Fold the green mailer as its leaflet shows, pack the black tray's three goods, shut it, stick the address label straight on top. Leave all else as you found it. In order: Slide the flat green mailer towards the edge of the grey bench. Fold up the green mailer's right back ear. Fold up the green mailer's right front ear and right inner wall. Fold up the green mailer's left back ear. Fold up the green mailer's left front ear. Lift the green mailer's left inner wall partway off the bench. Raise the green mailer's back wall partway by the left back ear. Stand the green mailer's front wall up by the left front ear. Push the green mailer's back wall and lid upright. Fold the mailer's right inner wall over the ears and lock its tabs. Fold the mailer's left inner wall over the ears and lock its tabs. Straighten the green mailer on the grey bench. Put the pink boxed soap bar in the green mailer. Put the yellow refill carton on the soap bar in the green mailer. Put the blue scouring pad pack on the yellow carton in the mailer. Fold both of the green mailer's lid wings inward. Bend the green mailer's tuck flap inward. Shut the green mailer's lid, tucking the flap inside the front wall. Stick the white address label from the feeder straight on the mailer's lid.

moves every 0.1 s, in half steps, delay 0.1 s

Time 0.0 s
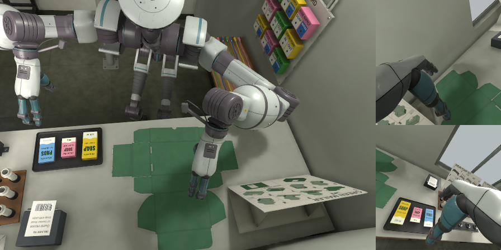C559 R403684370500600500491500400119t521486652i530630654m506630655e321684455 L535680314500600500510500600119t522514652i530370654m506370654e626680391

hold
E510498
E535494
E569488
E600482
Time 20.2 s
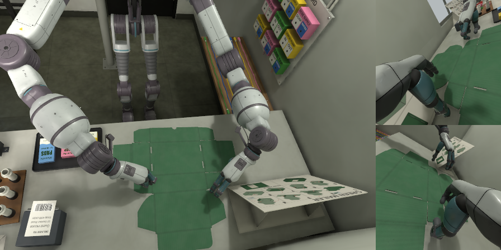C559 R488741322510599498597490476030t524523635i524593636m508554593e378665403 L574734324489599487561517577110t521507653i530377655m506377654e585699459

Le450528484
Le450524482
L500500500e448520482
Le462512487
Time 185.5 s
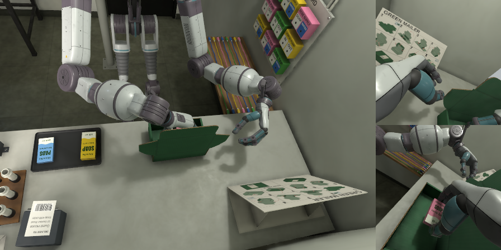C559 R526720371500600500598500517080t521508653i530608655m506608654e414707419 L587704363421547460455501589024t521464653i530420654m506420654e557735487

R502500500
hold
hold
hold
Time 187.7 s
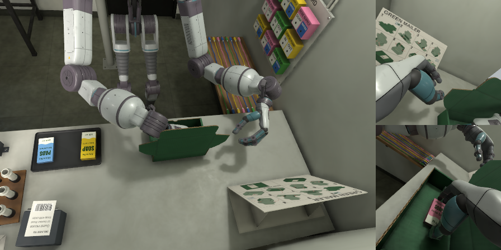C559 R527743370500600500599500517097t521499653i530616655m506616654e413714425 L587704363421547460455500589024t521464653i530420654m506420654e557735487

Ri500501500
R500496502
R500472502
R500446502
R499434504
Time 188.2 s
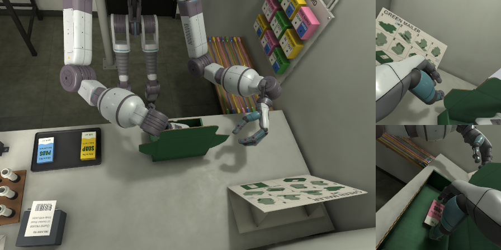C559 R527739370500600500599500517099t521498653i530617655m506617654e413713425 L587704363421547460455500589024t521464653i530420654m506420654e557735487

R499434504
R499434504
R491436502t500502500i500499500m500498500
R457458500t500505500i500495500m500495500
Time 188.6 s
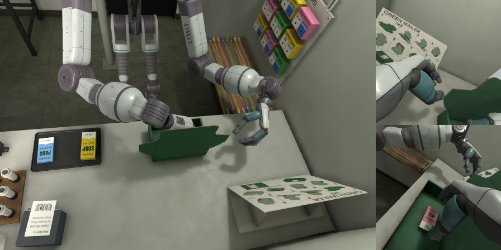C559 R526724371500600500599500517099t521498653i530617655m506617654e413709421 L587704363421547460455500589024t521464653i530420654m506420654e557735487

R417480497t500508500i500492500m500491500
R397490495t500510500i500490500m500489500
R395488494t500511500i500489500m500489500
R397488495t500502500i500499500m500499500
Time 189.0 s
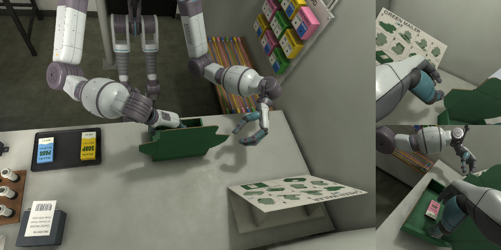C559 R509719370500600499599500517079t521508653i530607655m506607654e402708421 L587704363421547460455501589024t521464653i530420654m506420654e557735487

R399490495t500507500i500496500m500498500
R400494493502502500500t500501500i500498500m500498500
R398500491502504500500t500504500i500496500
R396506490502506500500t500504500i500497500
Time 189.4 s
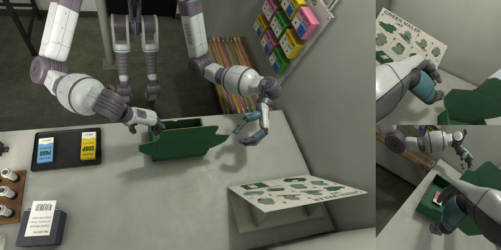C559 R487717369501600500599499516069t521513653i530603655m506603654e385708425 L587704363421546460455500589024t521464653i530420654m506420654e557735487

R396508489502506502500t500501500i500499500
R398510489502506502500t500502500i500498500m500498500e432498534
R398508489500508502500t500499500i500501500m500499500
R398510489500508500500
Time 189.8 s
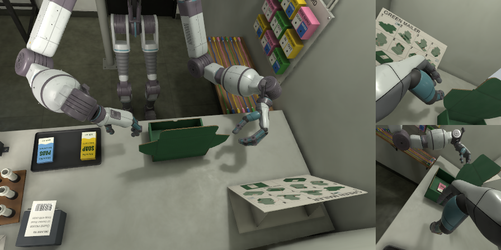C559 R465719367500600500599500511065t521516653i530600655m506601654e369708432 L587704363421547460455501589024t521464653i530420654m506420654e557735487

R398508489500506500500i500501500
R398510489502506502500
R401514485502506502500
R409526477
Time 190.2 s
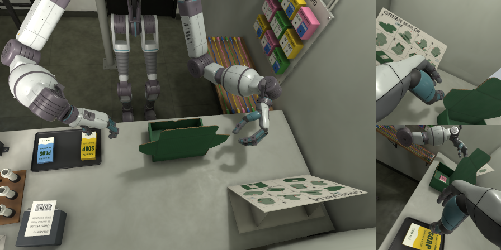C559 R443721364500600500600500506066t521515653i530601655m506601654e354705440 L587704363421547460455501589024t521464653i530420654m506420654e557735487

R420538471500502500500
R453528479
R483510491
R500498498500500502500
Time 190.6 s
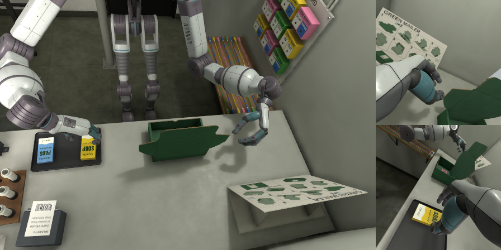C559 R429727360501600500600499505066t521515653i530601655m506601654e346704445 L587704363421547460455500589024t521464653i530420654m506420654e557735487

hold
R502500500
hold
hold
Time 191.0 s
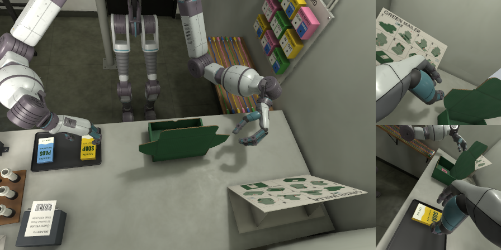C559 R429727360500600500600500505066t521515653i530601655m506601654e346703445 L587704363421547460455500589024t521464653i530420654m506420654e557735487

R498500500
hold
hold
hold
R504528499500488500500t500497500i500503500m500503500
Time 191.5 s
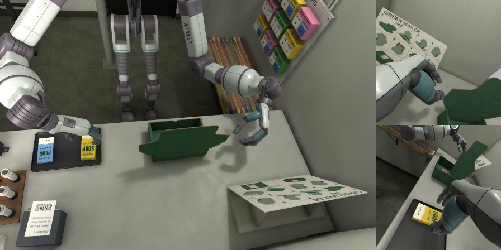C559 R429727360500600500600500505066t521515653i530601655m506601654e346703445 L587704363421547460455500589024t521464653i530420654m506420654e557735487

R507552497500478500500
R506554499500484500500m500503500
R502538498
R500532500
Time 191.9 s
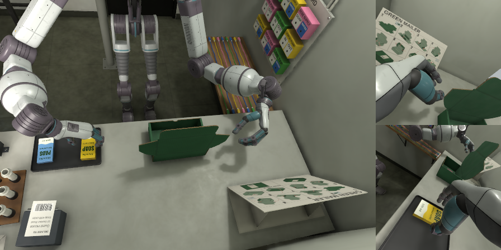C559 R430735359500600500599500515071t521512653i530604655m506604654e349705444 L587704363421547460455500589024t521464653i530420654m506420654e557735487

R498530502
R492522500
R486512497t500502500i500499500m500498500
R490506498t500506500i500495500m500495500
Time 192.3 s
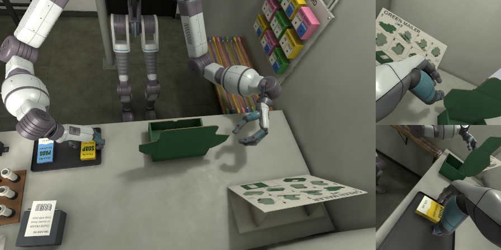C559 R429741359500600500599500515072t521512653i530604655m506604654e349707446 L587704363421547460455501589024t521464653i530420654m506420654e557735487

R496506499t500509500i500492500m500499500
Rt500511500i500489500m500502500
R500500500t500499500i500500499m500499500
Rt500501500i500500499m500496500
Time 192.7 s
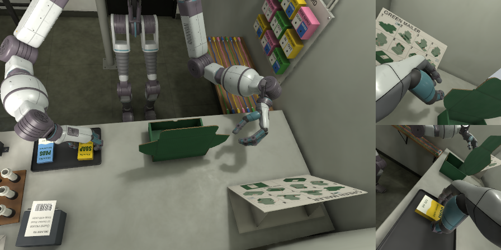C559 R428742359500600500599500515059t521520653i530597655m506603654e349707446 L587704363421547460455500589024t521464653i530420654m506420654e557735487

Rt501508498i500496499m500494499
Rt501516498i500490500m500492499
Ri500490499m500493499
Rt501514498i500488499m500493499
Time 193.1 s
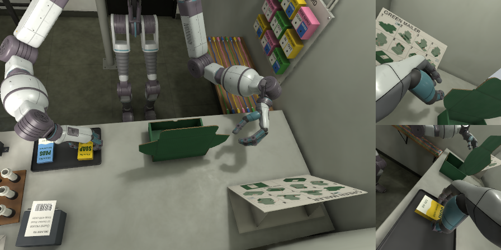C559 R428742359500600500599500515054t521523653i530597654m506597654e349707446 L587704363421547460455500589024t521464653i530420654m506420654e557735487

R500498500t501515498i500488499
R500486500
R502470502
R506440509
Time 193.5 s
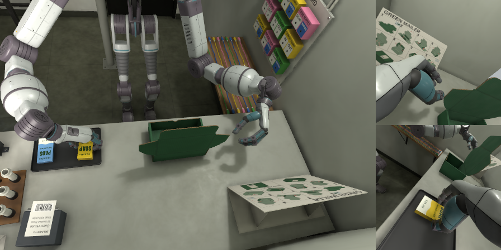C559 R428741359500600500599500515053t521522653i530595655m506596654e349707446 L587704363421547460455500589024t521464653i530420654m506420654e557735487

R511422516
R508442512
R503480505502500500500
R500502500
